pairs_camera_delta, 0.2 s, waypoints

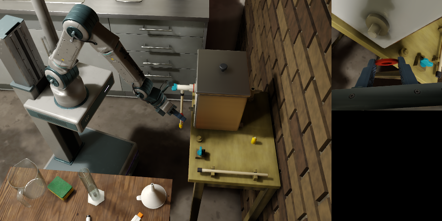R 66 29 1343, 71 54 45, 35 28 -89, 40. Base. Camera 2021, -2 -61 -80

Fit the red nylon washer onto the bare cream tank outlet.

position x=+5 y=-16 z=+11 rotation rx=+12.7 ry=+7.1 rz=+8.2 grip=-6
